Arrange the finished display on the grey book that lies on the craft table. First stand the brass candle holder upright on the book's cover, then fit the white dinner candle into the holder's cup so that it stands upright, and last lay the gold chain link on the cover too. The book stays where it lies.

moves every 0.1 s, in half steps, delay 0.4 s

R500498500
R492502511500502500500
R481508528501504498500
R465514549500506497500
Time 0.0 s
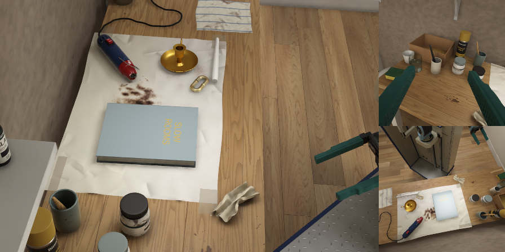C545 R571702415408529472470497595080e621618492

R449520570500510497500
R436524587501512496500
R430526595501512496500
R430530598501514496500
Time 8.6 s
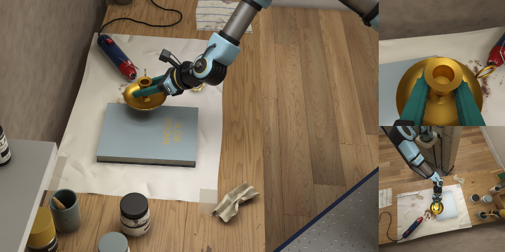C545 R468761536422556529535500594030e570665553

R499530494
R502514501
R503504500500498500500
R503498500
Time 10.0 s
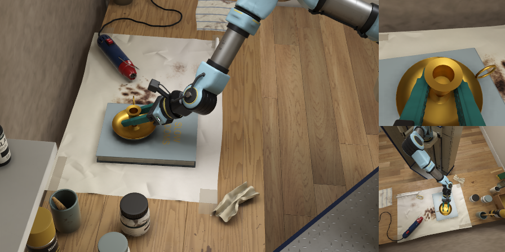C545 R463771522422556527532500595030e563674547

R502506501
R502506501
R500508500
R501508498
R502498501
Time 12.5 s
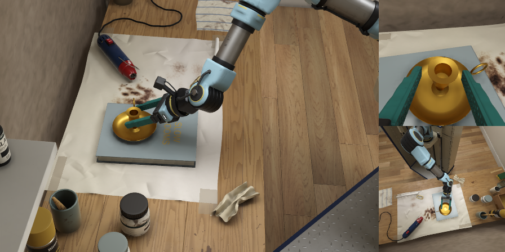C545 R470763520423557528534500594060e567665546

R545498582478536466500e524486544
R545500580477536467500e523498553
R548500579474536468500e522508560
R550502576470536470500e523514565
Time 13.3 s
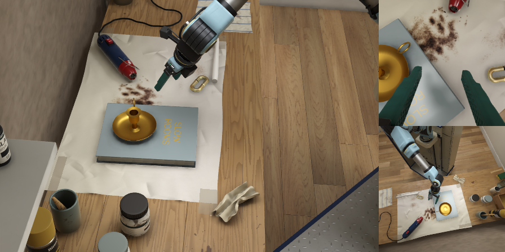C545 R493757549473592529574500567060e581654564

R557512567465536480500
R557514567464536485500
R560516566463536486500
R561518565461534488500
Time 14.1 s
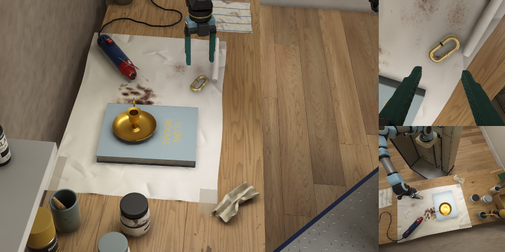C545 R518763579504598480598500519060e600668596

R517546518482516501500
R506538505490508500500
R501524498496504499500
hold
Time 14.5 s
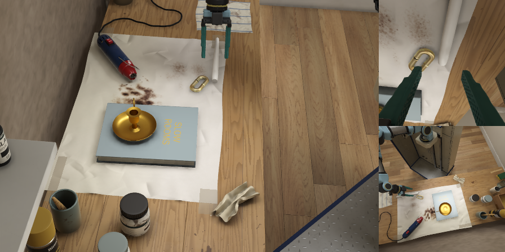C545 R529770590498589454600500496060e613681609

hold
R500498500
R500498500502500501482
R500502500
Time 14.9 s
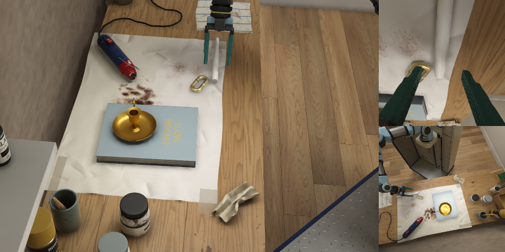C545 R529776591496586450600500491060e614687611

R500506503500498500500
R499508502
R499510502
R498508503
R498508503502498501500
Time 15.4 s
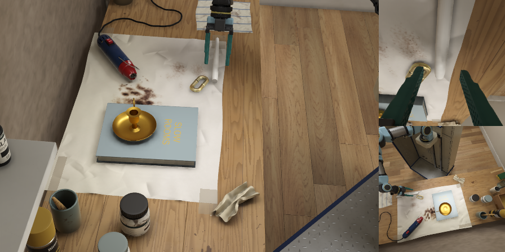C545 R529777591496587451600500492046e614687611

R499508502
R500510500
R501510498
R500510497
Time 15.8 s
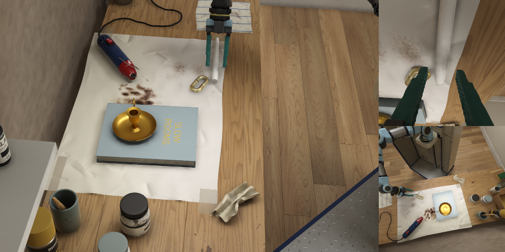C545 R529779592496587450600500493042e613689611

R501510498
R500510500
R500508500
R501508498
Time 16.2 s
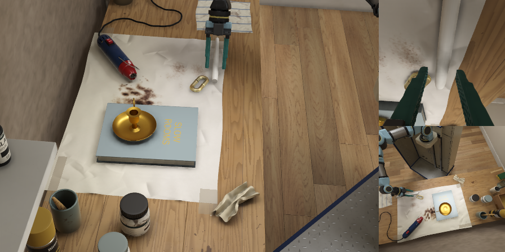C545 R529781592496587451600501493042e612691611

R503510500
R502510501
R501498498
hold
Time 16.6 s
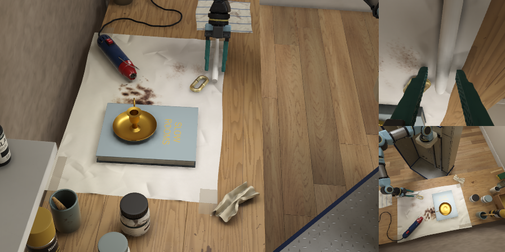C545 R528784592496587451600501493042e612692611

R500498500
hold
hold
hold
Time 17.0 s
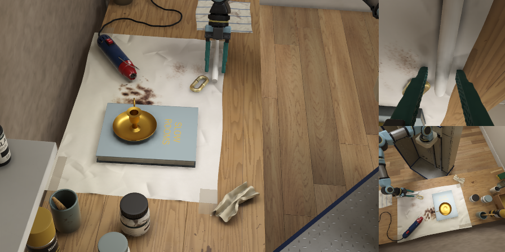C545 R528785592496587451600501493042e611692611

R501498498500500500490
R500498500500500500490
R502498501500500500490
R503500500500500500490
R501498498500500500490
R500498500500500500490
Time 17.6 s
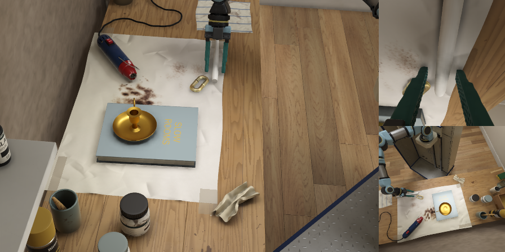C545 R528785592496587451600500493035e611692611

hold
hold
hold
R500486497503496500500
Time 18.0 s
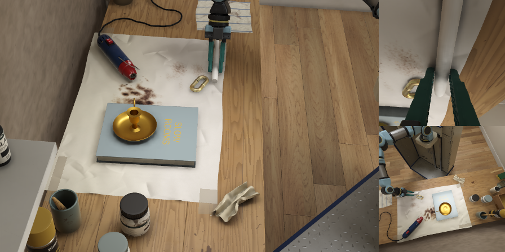C545 R528785592496587451600500493020e611692611

R498466493507490500490
R493438487517478501500
R485418481526468502500
R473416469532460504500
R468428460535454507500
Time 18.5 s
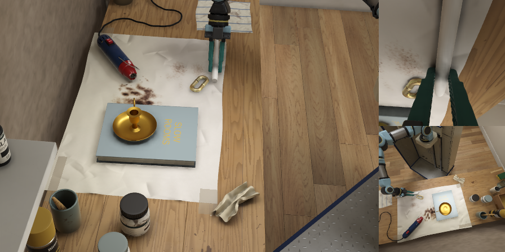C545 R528783592497588452600500496019e611689610

R461442452536452510500e460440444
R456452449535452514500
R453458446534452518500
R453460446531454521500
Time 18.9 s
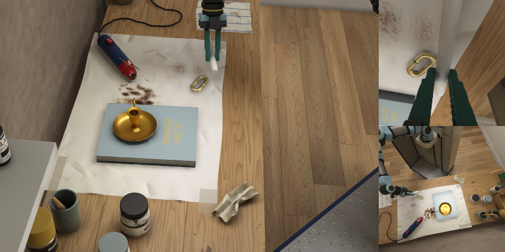C545 R524766587506596471598501522019e603672600

R450460444529454525500
R448462443528452526500
R447466442525452527500e492468464
R446468439521454531500e496474472
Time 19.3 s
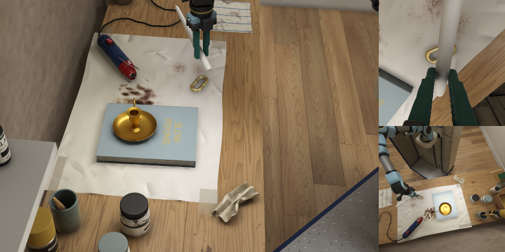C545 R513756575500600499583500556019e596660588

R444472435519454535500
R443472433516452535500
R443476433513452535500
R442478428509452537500e497496490
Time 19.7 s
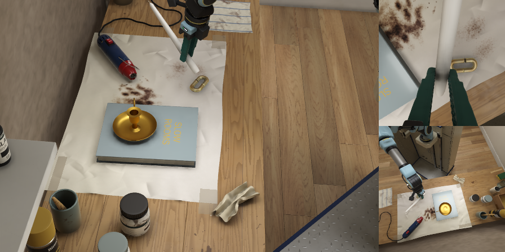C545 R501749563478596516557500582019e594652579

R443480426504454538500e493510502
R444482425501452538500e489524514
R445484420498452539500e486546532
R447484422495452539500e481576551
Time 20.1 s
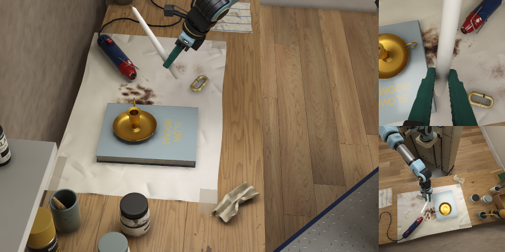C545 R488743548447584514524499597019e593649574

R451494430493458535500e479602560
R458510440490464530500
R474524462491476521500
R489530489496490509500
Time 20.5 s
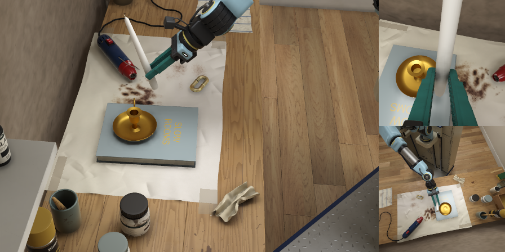C545 R475740530425565491487499599019e589658579

R498524499
hold
hold
hold
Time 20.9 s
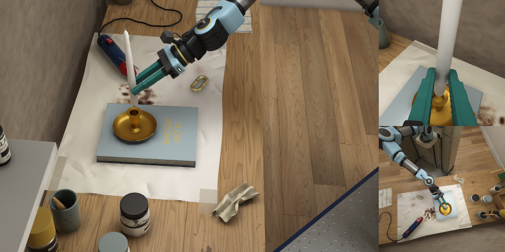C545 R468743519419550470465499594019e586678588

hold
R500500503
R502506504
R505508504
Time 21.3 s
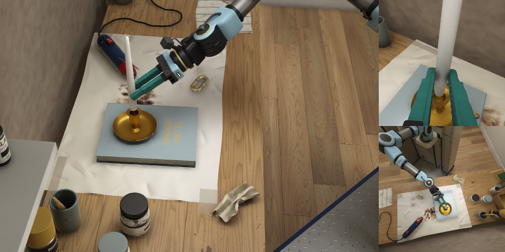C545 R467745519419550469464500593019e585680589

R503508502
R500508500
R500510500
R503510500
R502508501
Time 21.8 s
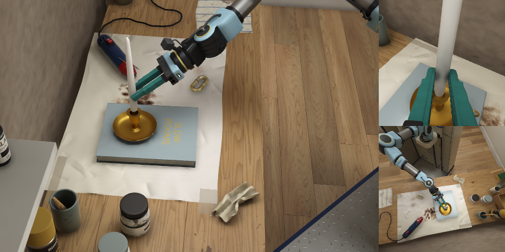C545 R468747520419550469465500593019e586681590

R500508500
R501508498
R501508498
R502508501
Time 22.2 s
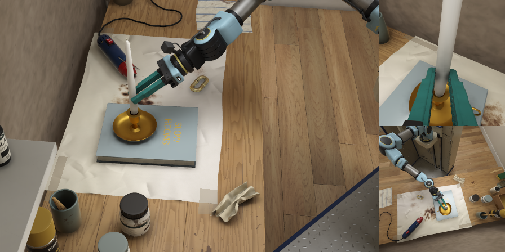C545 R468750520419550469465500594019e585684590

R502510501
R501510498
R501508498
R501508498
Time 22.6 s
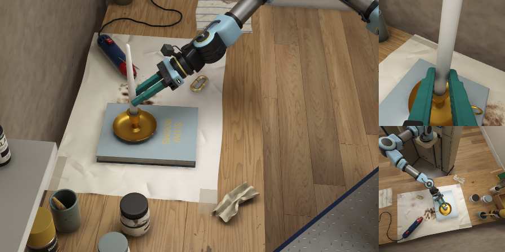C545 R468752520419550469465500594019e585686591

R502510501
R502510501
R502508501
R501508498
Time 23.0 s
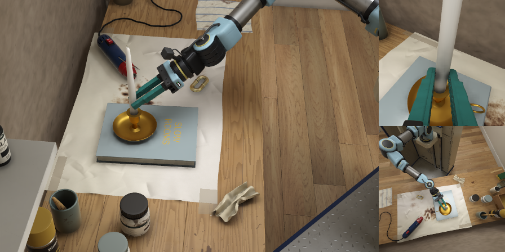C545 R468755520419550470465500594019e584689591

R500498500
hold
hold
hold
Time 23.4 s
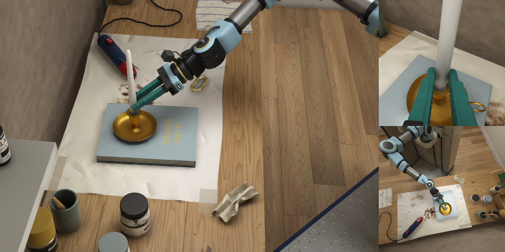C545 R468756520418549469465499593019e584691591

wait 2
R503498500500500500540
R503498500500500500540
R501498498502500501540
R501498498502500501532
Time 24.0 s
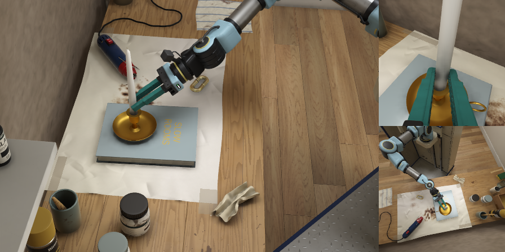C545 R468756520419550469465500594019e584690591

hold
hold
hold
hold
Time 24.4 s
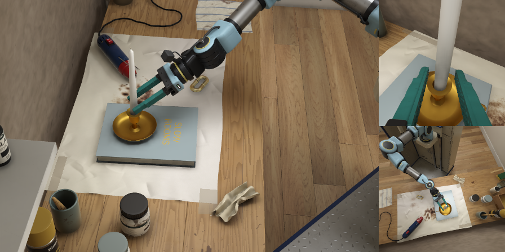C545 R468756520419550470465499593048e584690591

hold
R512496504
R529494512500498500500
R552492524500496500500e544508544
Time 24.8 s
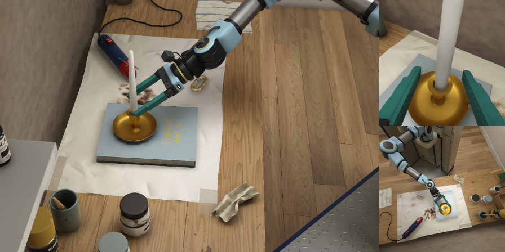C545 R468756520419550470465499594062e584690591

R570492533498494499500e563510559
R576492553498486499500e575490557
R571494569501476498500e579460548
R564500581502468497500e567426524
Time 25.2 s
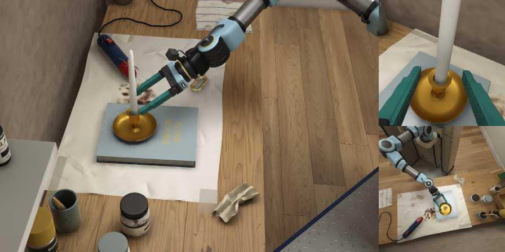C545 R474756523419550469463499593062e590691596

R558502585500464497500e547404498
R556506591500466497500
R559512591502468497500
R559522591502468497500e505458484
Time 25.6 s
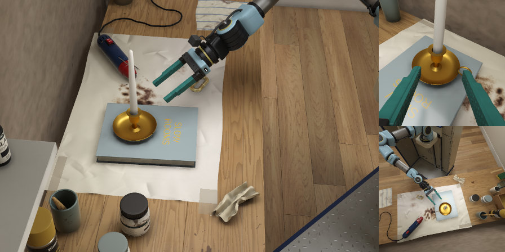C545 R490755537426552456449499586062e606683606

R558530589502470497500e492478484
R552536583502472497500e483496487
R551542579502474497500e478514493
R538550559501480498500e472528497
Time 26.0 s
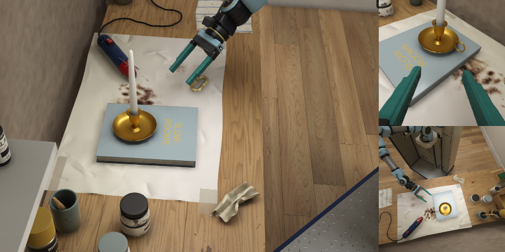C545 R503758557440553440429499571062e611669603

R525560534501486498500e468538499
R512554514503490500500e466534495
R505542504e475524493
R501524498500498500500
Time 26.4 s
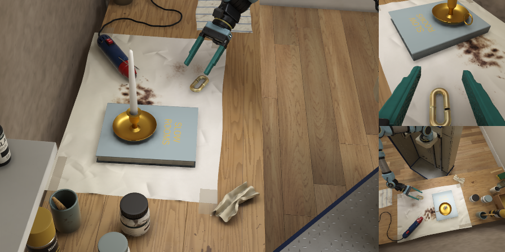C545 R514768574453555431417500556062e606671602

hold
hold
hold
hold
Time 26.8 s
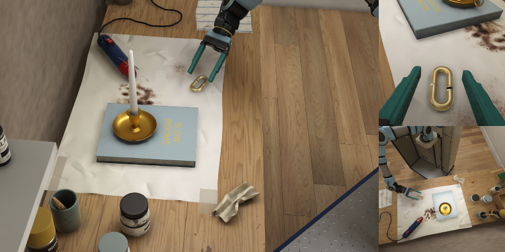C545 R515777576456555429415500552062e601677601

hold
R500498497
hold
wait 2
R501500498500500500492
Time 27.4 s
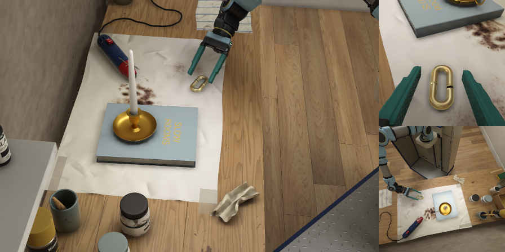C545 R515778575457555429415500552062e601677601

R502504501
R500508503500498500500
R500510503
R500510500500498500500
R500508500
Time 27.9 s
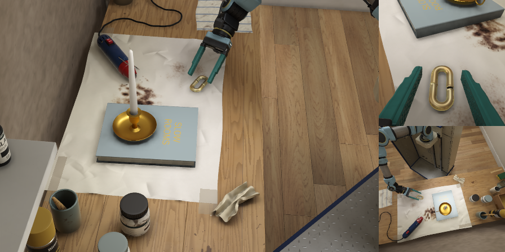C545 R515778575457555429415500552054e601678601

R500508500
R502510501
R500510500
R500510500
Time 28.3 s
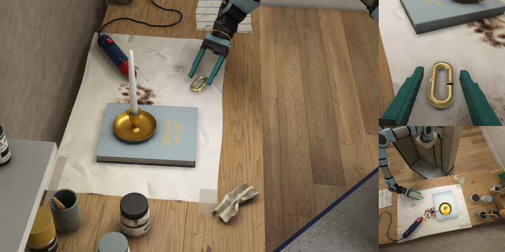C545 R515781576458555428414500551054e600680601

R500510500
R500508500
R501508498
R501498498
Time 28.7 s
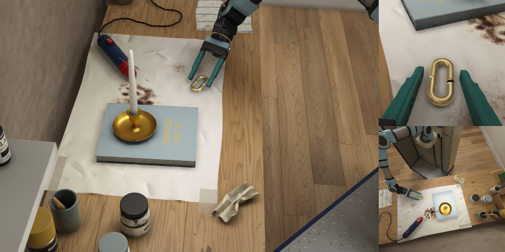C545 R515783576458555428414500551054e599682601

hold
hold
hold
hold
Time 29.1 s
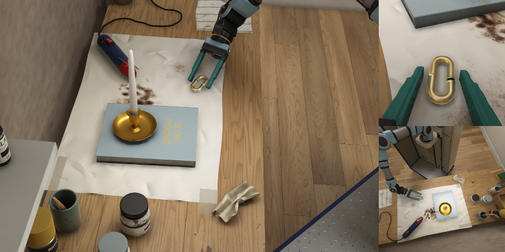C545 R515784576457555428414500551054e599683602

hold
R502498501500500500480
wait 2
R501498498
hold
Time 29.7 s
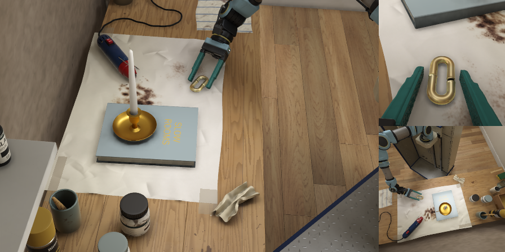C545 R515784576458555428414500551052e599683602

hold
R500492497500500500492
R499474492
R495454481
R491434463
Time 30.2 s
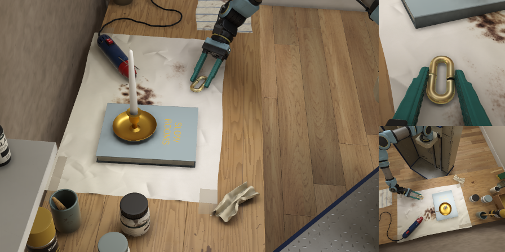C545 R515784576458555428414500551039e599683602

R487428445
R481444423500498500500
R476468406
R475486401500498500500e478486473
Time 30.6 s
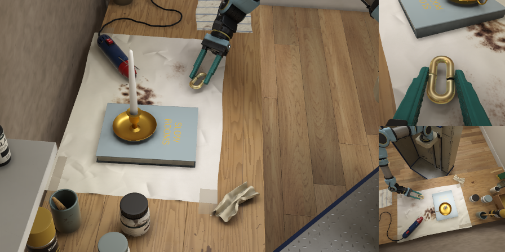C545 R514775571458555428414500551039e600675599

R474494399e475496476
R474498399500498500500
R475498398
R475498398
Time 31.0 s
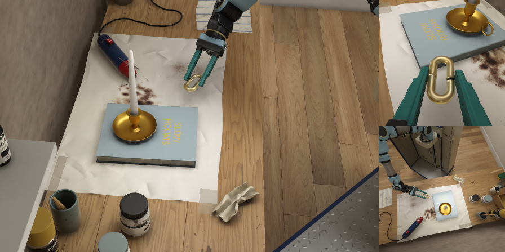C545 R508767552459556428413500550039e596667592

R474504405
R481520420500498500500
R488532443
R493536472
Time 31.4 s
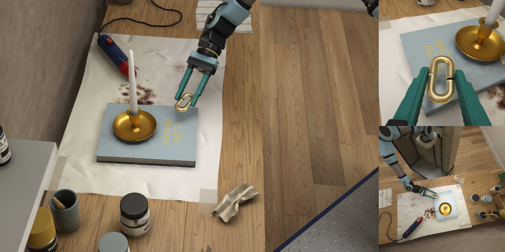C545 R502767530459556427413500549039e589666585

R499528492
R502514501
hold
R502498501
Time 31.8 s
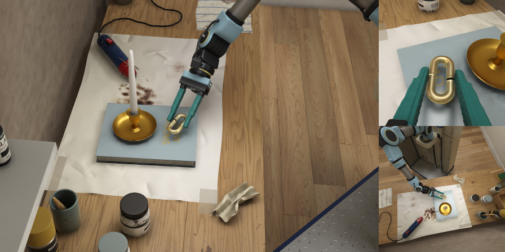C545 R498773517460556427412500548039e582672581

hold
hold
R500498500
R502498501
R502498501
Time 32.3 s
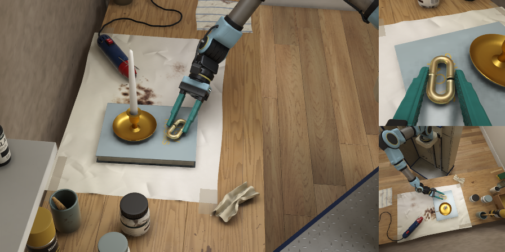C545 R498775517460556427412500548039e582674582

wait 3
R500502500
R500506500
R502508501
R502508501
R501508498
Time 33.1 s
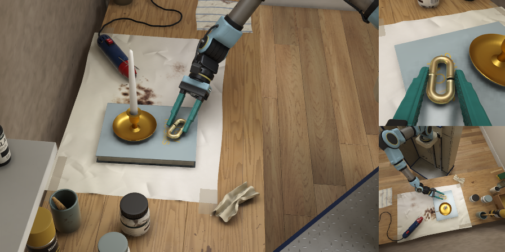C545 R498775517460556427412500548039e582674582

R501510498
R503498500
hold
R501498498
